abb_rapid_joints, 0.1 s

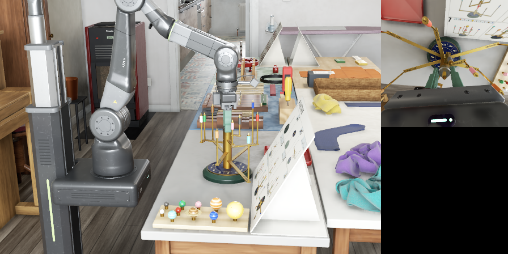R joints 3 20 93 0 67 167, 471 -88 944, 0 0 -100, 16 -99 0, 29. Torso joints 354. Camera 566 -1750 1435, -12 95 -28, 99 12 -2
MoveAbsJ [3.2,20.4,92.7,0.0,66.9,167.4], vmax, fine, tool0;
g_MoveTo 28.6;
Set_torso [354.4];

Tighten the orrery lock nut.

g_MoveTo 43.6;
